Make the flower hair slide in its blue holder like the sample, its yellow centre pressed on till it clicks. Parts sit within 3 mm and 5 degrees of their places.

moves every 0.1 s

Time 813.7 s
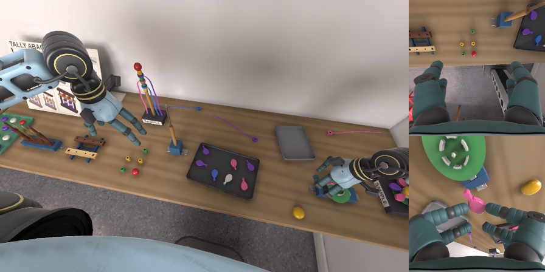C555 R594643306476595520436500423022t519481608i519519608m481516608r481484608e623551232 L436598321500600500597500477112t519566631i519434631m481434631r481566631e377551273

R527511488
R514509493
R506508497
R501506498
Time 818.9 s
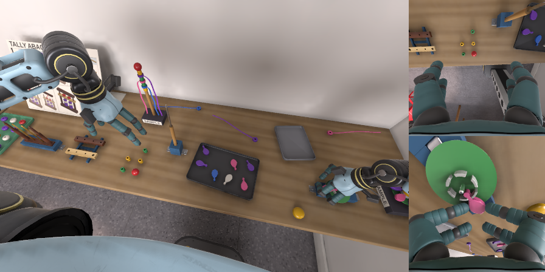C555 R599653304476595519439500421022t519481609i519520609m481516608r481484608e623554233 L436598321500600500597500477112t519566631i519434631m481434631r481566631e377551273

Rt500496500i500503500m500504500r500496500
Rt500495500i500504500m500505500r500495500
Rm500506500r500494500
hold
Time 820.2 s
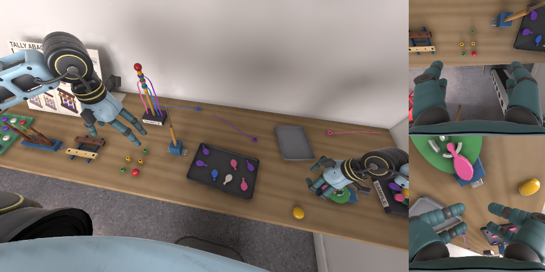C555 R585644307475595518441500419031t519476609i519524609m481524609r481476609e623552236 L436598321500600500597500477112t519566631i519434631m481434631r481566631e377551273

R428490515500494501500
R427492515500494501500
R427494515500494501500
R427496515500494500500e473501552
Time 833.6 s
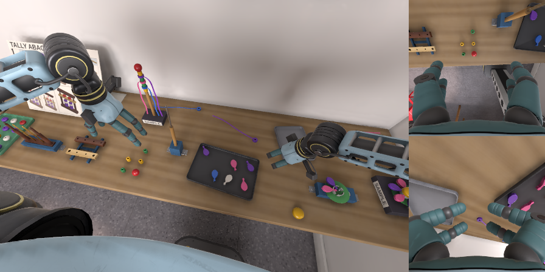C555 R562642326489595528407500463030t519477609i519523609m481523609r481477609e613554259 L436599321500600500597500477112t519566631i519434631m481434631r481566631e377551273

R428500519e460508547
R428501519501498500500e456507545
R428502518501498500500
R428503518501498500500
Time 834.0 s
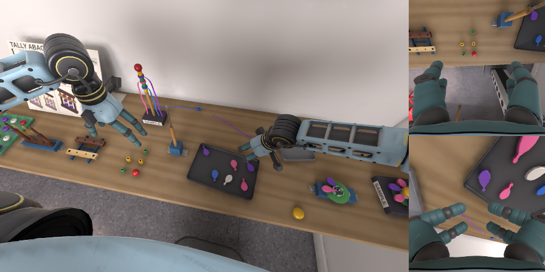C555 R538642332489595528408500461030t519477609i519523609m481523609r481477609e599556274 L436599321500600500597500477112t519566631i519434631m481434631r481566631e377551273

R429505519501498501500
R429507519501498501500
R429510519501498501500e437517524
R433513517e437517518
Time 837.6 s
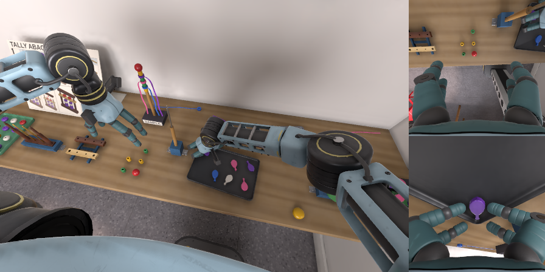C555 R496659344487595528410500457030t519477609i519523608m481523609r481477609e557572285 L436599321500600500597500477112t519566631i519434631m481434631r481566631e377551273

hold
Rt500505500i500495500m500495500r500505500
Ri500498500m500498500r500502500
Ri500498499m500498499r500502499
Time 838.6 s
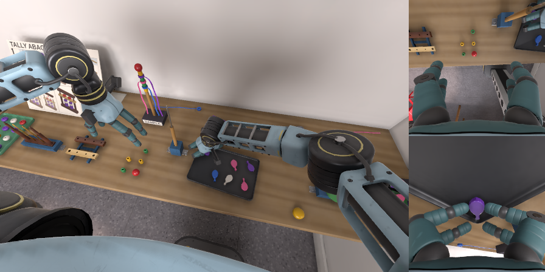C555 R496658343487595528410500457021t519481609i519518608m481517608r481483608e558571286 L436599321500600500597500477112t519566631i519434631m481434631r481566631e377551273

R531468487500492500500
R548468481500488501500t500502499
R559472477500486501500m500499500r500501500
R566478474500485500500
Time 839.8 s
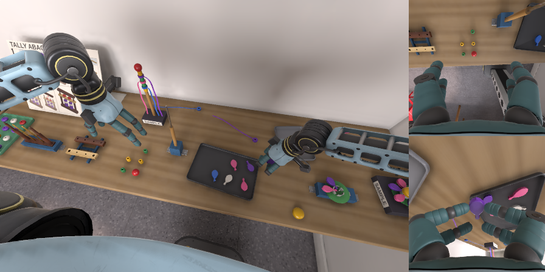C555 R554641322476595520437500422020t519482609i519518609m481515608r481485608e612554260 L436599321500600500597500477112t519566631i519434631m481434631r481566631e377551273

R571499471500485500500e527495450
R571500472500485500500e522495452
R571501471500485500500
R571502472500485500500
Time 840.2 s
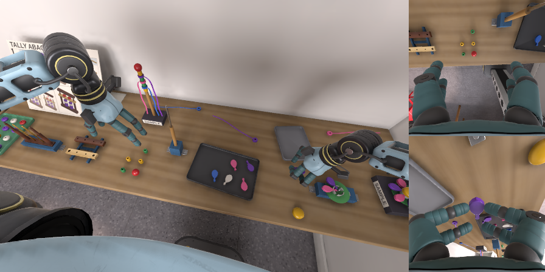C555 R577641313473595516451500413020t519482609i519518609m481515608r481485608e620553244 L436598321500600500597500477112t519566631i519434631m481434631r481566631e377551273

R571503472500485499500
R570505472500485499500
R569508472499485499500
R564510474500486500500
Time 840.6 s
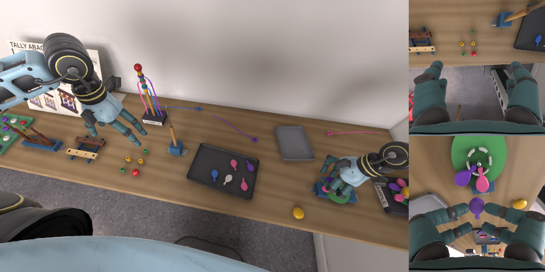C555 R600643305471595511466500406020t519482609i519518609m481515608r481485608e623553232 L436599321500600500597500477112t519566631i519434631m481434631r481566631e377551273

R556512477500488500500
R542512483500491499500
R527512489500493499500
R514510494
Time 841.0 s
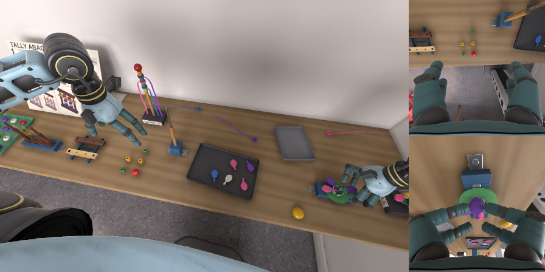C555 R615647299469595507477500403020t519482609i519518609m481515608r481485608e623555230 L436598321500600500597500477112t519566631i519434631m481434631r481566631e376551273

R506508497
R501506498
R500505499
R500504499
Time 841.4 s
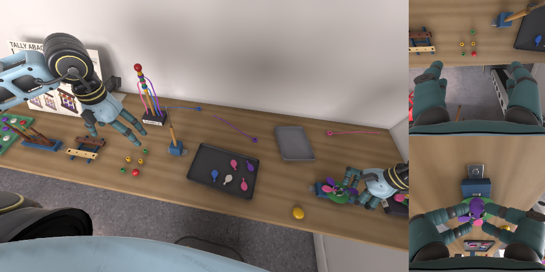C555 R617649298469595507479500402020t519482609i519518609m481515608r481485608e623556231 L436599321500600500597500477112t519566631i519434631m481434631r481566631e377551273

hold
hold
R499500499
hold
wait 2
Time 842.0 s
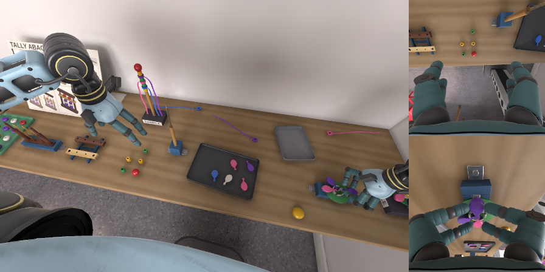C555 R617650298470595507479500402020t519482609i519518609m481515608r481485608e623556231 L436599321500600500597500477112t519566631i519434631m481434631r481566631e377551273

hold
Rt500501500i500497498
R499499500
R498499500
hold
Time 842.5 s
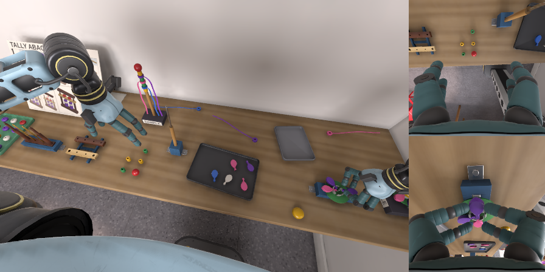C555 R617650299470595507479500402020t519482609i519518608m481515608r481485608e623556231 L436599321500600500597500477112t519566631i519434631m481434631r481566631e377551273

hold
hold
hold
R500501499500502500500
R500502499500503500500
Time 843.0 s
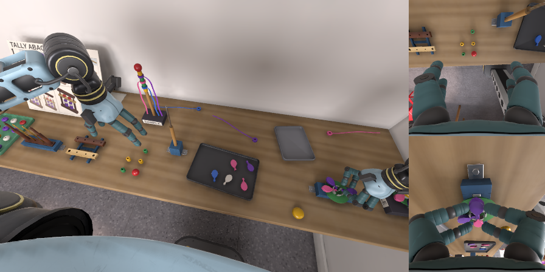C555 R616650299470595507478500403020t519482609i519518608m481515608r481485608e623556231 L436599321500600500597500477112t519566631i519434631m481434631r481566631e377551273

R499503499500503500500
R499503499
hold
R500502499
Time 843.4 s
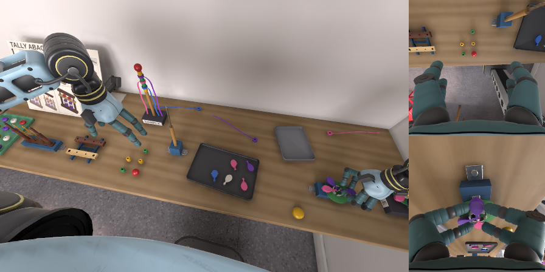C555 R616651299470595508476500403020t519482609i519518608m481515608r481485608e623556231 L436599321500600500597500477112t519566631i519434631m481434631r481566631e377551273

hold
hold
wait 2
R499501499
R499503499
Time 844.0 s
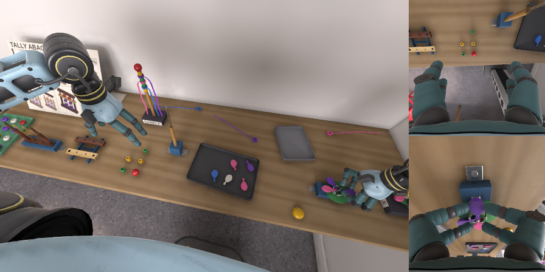C555 R616652299470595508476500403020t519482609i519518608m481515608r481485608e623556232 L436599321500600500597500477112t519566631i519434631m481434631r481566631e377551273

R499504499
R500503500
R500502500
hold
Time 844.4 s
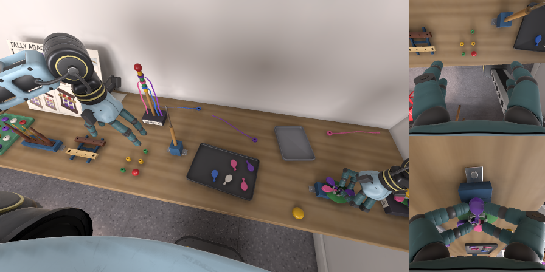C555 R616653299470595507476500403020t519482609i519518608m481515608r481485608e623557232 L436599321500600500597500477112t519566631i519434631m481434631r481566631e377551273

hold
hold
Rt500502499i500498500
Rt500501500i500499500
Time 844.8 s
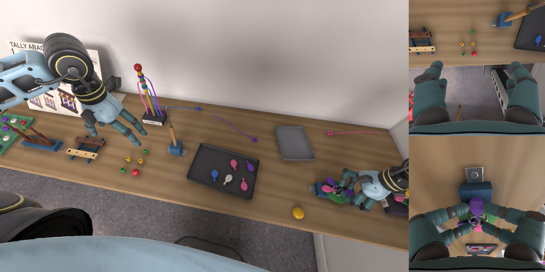C555 R616653299470595508476500403020t519482609i519518608m481515608r481485608e623557232 L436599321500600500597500477112t519566631i519434631m481434631r481566631e377551273

Rt500499500i500501500
Rt500497500i500502499m500503500r500497500
Rt500495500i500504499m500505500r500495500
Rt500495500i500504500m500505500r500495500
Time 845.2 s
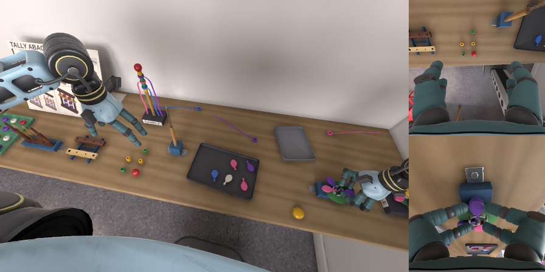C555 R616653299470595508476500403023t519480609i519519608m481516608r481484608e623557232 L436599321500600500597500477112t519566631i519434631m481434631r481566631e377551273

Rt500498500m500505500r500495500
Rt500499500m500504501r500496501
hold
R499496499
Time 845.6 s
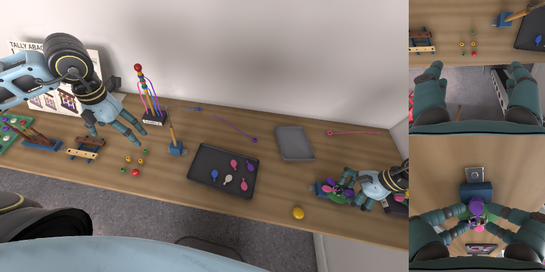C555 R616653299470595508476500403030t519476609i519522608m481522609r481478609e623557232 L436599321500600500597500477112t519566631i519434631m481434631r481566631e377551273

R499489499500499500500
R490481502500492500500
R475475506500482500500e500490506
R459475511500472500500i500501501
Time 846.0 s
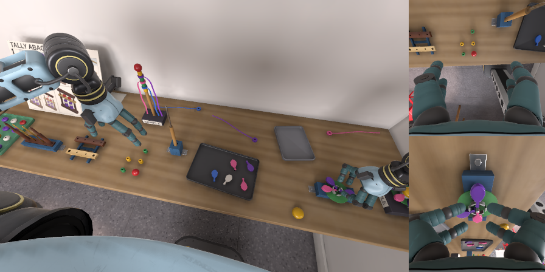C555 R612648300469595504487500401030t519476609i519522609m481523609r481477609e623556232 L436599321500600500597500477112t519566631i519434631m481434631r481566631e376551273

R447478514500466500500
R440483516500463500500
R436488517500462500500
R434491517500461500500
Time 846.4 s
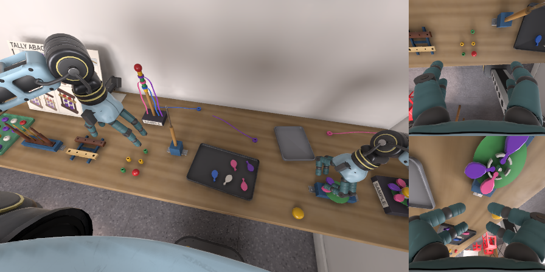C555 R593643305471595491528500404030t519476609i519523609m481523609r481477609e621554241 L436599321500600500597500477112t519566631i519434631m481434631r481566631e377551273

R434494517500461500500e481501548
R434496517500461500500e476502551
R434498517500462501500e471502552
R434500517500462501500e465504553
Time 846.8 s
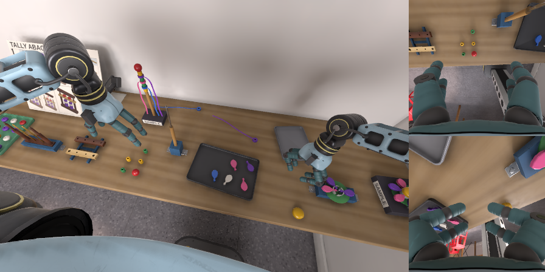C555 R572641310477595479566500425030t519476609i519523609m481523609r481477609e614554257 L436599321500600500597500477112t519566631i519434631m481434631r481566631e377551273

R434502517500462501500
R434504517500462500500
R434505516501462500500
R434508516501462500500
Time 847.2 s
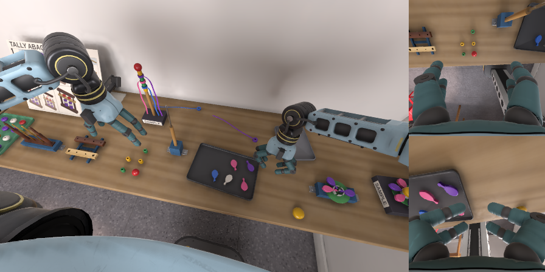C555 R550642315488595471592499460030t519476609i519523609m481523609r481477609e600557273 L436598321500600500597500477112t519566631i519434631m481434631r481566631e377551273

R434510516501462501500
R438515514501464501500
R445518512501467501500
R458519509501473500500
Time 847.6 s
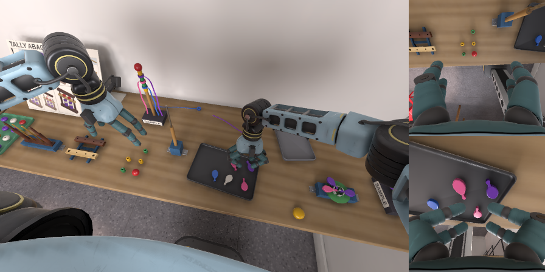C555 R531647320500595468600500499030t519476609i519523609m481523609r481477609e580562284 L436598321500600500597500477112t519566631i519434631m481434631r481566631e377551273

R473517506501480500500
R486513503501488500500
R495510501
hold
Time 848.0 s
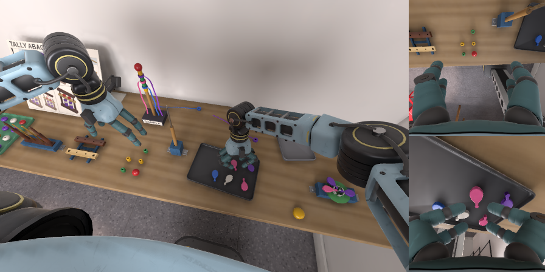C555 R526652321504595469599500513030t519476609i519523609m481523609r481477609e569566286 L436598321500600500597500477112t519566631i519434631m481434631r481566631e377551273

hold
hold
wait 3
R502500498
hold
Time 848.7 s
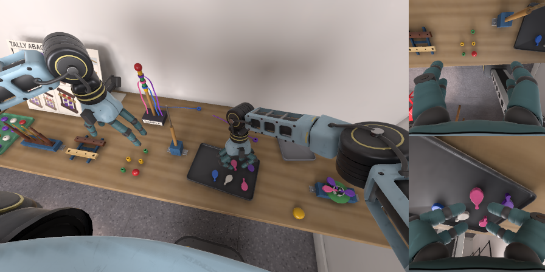C555 R526652321504595469599500513030t519476609i519523609m481523609r481477609e569566286 L436598321500600500597500477112t519566631i519434631m481434631r481566631e377551273

hold
hold
R501500499
R500504499
R500509499500499500500
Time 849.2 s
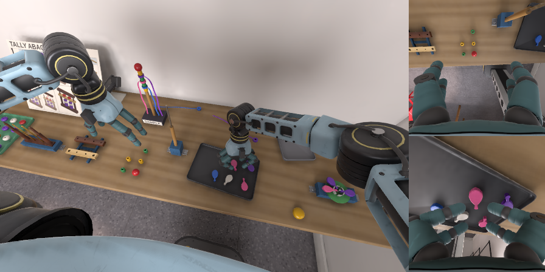C555 R526653321504595469599500513030t519476609i519523609m481523609r481477609e569566286 L436598321500600500597500477112t519566631i519434631m481434631r481566631e377551273

R500513499
R501514499
R501512499
R501509499
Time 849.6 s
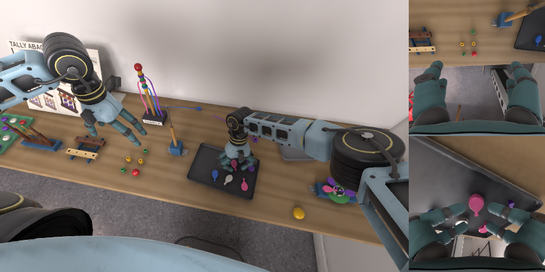C555 R526657321505595469599500514030t519476609i519523609m481523609r481477609e567569285 L436598321500600500597500477112t519566631i519434631m481434631r481566631e377551273

R501505499
R500503498
hold
hold
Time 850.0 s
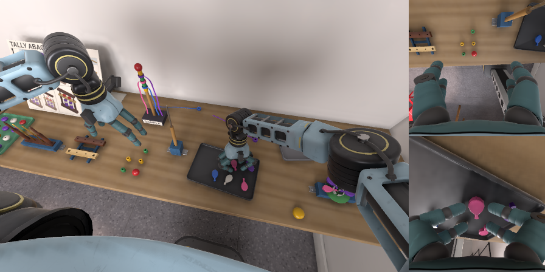C555 R526658322505595470599500514030t519477609i519524609m481523609r481477609e566570286 L436598321500600500597500477112t519566631i519434631m481434631r481566631e377551273

R501502499t500505500i500495500m500495500r500505500
hold
Rm500495500r500505500
Rt500504500i500495500m500497500r500503500
Rt500501500i500498499m500498499r500502499
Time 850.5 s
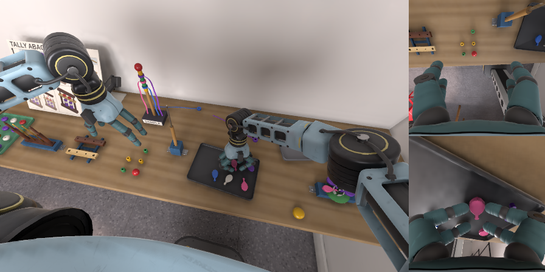C555 R526658322505595470599500514021t519482608i519519608m481517609r481483609e566570286 L436598321500600500597500477112t519566631i519434631m481434631r481566631e377551273

Rt500501500m500498499r500502499
Rt500501500i500498500
R501501498i500498500
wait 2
R501495498
R503487497500502500500
R515475495500506500500m500499500r500501500
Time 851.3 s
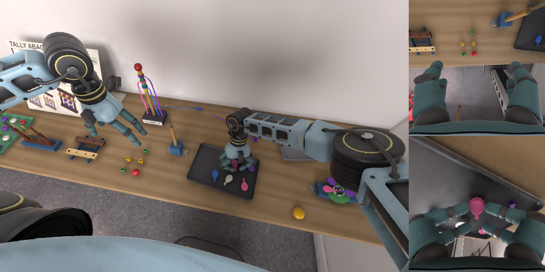C555 R526656321504595470599500513020t519482609i519519609m481516608r481484608e567569285 L436598321500600500597500477112t519566631i519434631m481434631r481566631e377551273

R530465492500511500500t500502499
R547465488500515500500
R560469485499517501500i500498499e560473481
R568476483499518501500
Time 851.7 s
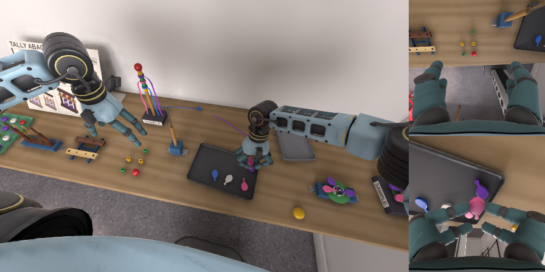C555 R541646318499595470600500497020t519482609i519519609m481515608r481485608e583561282 L436598321500600500597500477112t519566631i519434631m481434631r481566631e377551273

R572481482499518500500
R573486482499519500500
R574490482499519500500
R575494481499519500500
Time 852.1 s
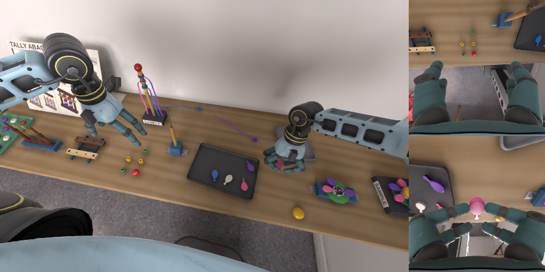C555 R564642313492595471597501476020t519482609i519519609m481515608r481485608e602556272 L436599321500600500597500477112t519566631i519434631m481434631r481566631e377551273

R576496481499519500500
R575499481499518500500
R575501481500518499500
R574504481500518499500e520499469
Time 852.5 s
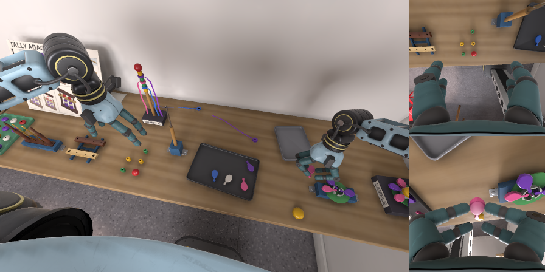C555 R589642308486595473590501456020t519482609i519519609m481515608r481485608e613555258 L436599321500600500597500477112t519566631i519434631m481434631r481566631e377551273

R573507482500518499500e515500474
R567510483500517500500
R559513485500515500500
R543514488500512499500
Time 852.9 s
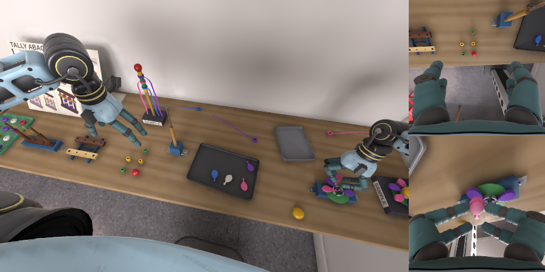C555 R610645304481595475580501440020t519482609i519519609m481515608r481485608e617555250 L436599321500600500597500477112t519566631i519434631m481434631r481566631e377551273

R528513492500508499500
R514511496
R506508498
R502506499
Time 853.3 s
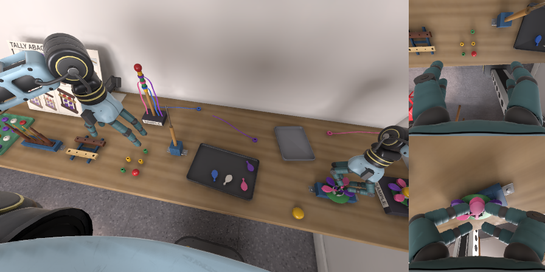C555 R615649302480595476577500436020t519482609i519519609m481515608r481485608e617558249 L436599321500600500597500477112t519566631i519434631m481434631r481566631e377551273

R500505499
R500504499
hold
hold
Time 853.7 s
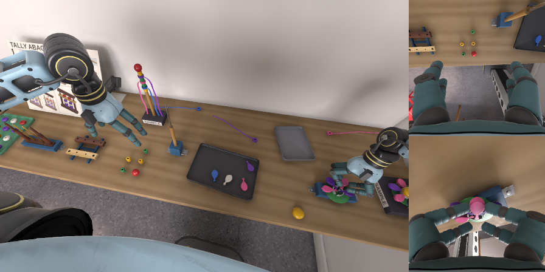C555 R615650302480595476577500436020t519482609i519519609m481515608r481485608e617558250 L436599321500600500597500477112t519566631i519434631m481434631r481566631e377551273

R499500500
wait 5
R499500499
hold
hold
R499500499
R499501499
R499502499
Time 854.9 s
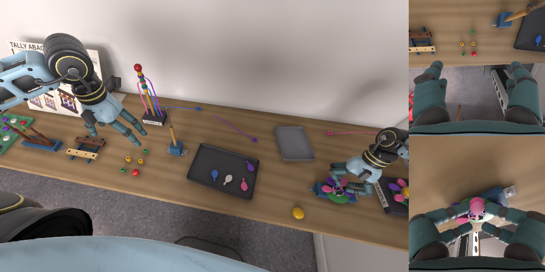C555 R615651302480595476577500436020t519482609i519519609m481515608r481485608e617558250 L436599321500600500597500477112t519566631i519434631m481434631r481566631e377551273

R499503499
R500503499
R500502499
hold
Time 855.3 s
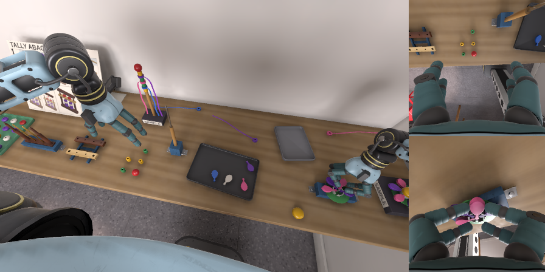C555 R615652302480595476577500436020t519482609i519519609m481515608r481485608e617559251 L436599321500600500597500477112t519566631i519434631m481434631r481566631e377551273

hold
hold
R500501500
R500503500
R500504500
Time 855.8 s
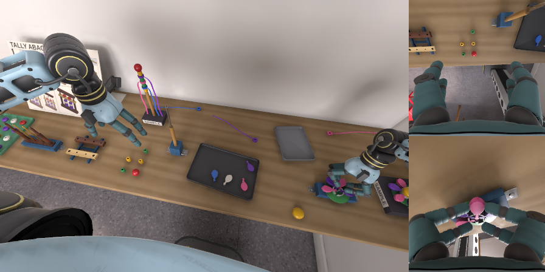C555 R615653303480595476577500436020t519482609i519519609m481515608r481485608e616559251 L436599321500600500597500477112t519566631i519434631m481434631r481566631e377551273

R500503499
R500502499
hold
hold
R499500499
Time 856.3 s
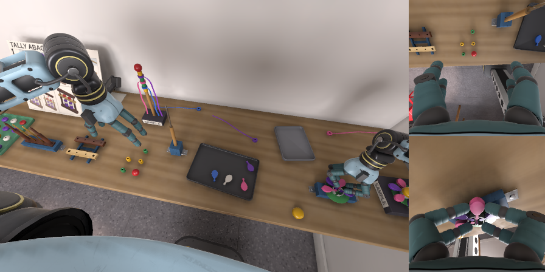C555 R615653303480595476577500436020t519482609i519519609m481515608r481485608e616560251 L436599321500600500597500477112t519566631i519434631m481434631r481566631e377551273

hold
hold
Rt500501500
Rt500501500i500500501
Rt500498500i500502500m500502500r500498500
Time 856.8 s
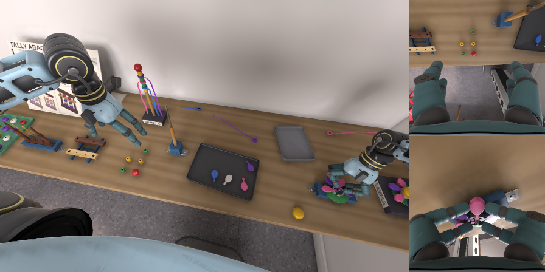C555 R615654303480595476577500436020t519482609i519519609m481515608r481485608e616560251 L436599321500600500597500477112t519566631i519434631m481434631r481566631e377551273

Rt500495500i500505500m500505500r500495500
Rt500495500m500506500r500494500
Ri500503500m500506500r500494500
hold
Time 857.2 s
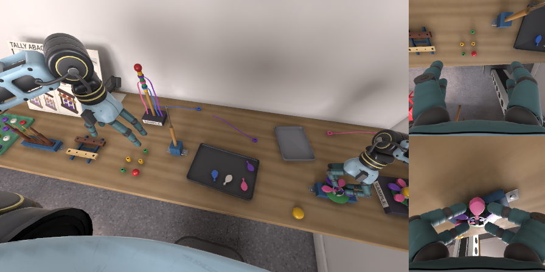C555 R615654303480595476577500436029t519477609i519523609m481521608r481479608e616560251 L436599321500600500597500477112t519566631i519434631m481434631r481566631e377551273

Rm500503501r500497501
R500496499500499500500
R500491499
R493484501500494500500
R479478504500486500500
